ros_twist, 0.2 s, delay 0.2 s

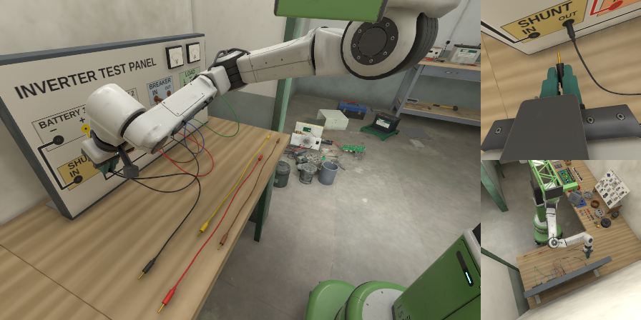R 870 199 170, 56 -9 -82, -15 -99 1, 10. Base. Camera 388 475 518, 31 -76 -57, -91 -41 5

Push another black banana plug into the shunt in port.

twist: {linear: {x: 0.078, y: 0.022, z: -0.072}, angular: {x: 0.03, y: 0.03, z: 0.19}}
gripper: {position: 0.000}
cmd_vel: {linear: {x: 0.000, y: 0.000}, angular: {z: 0.00}}
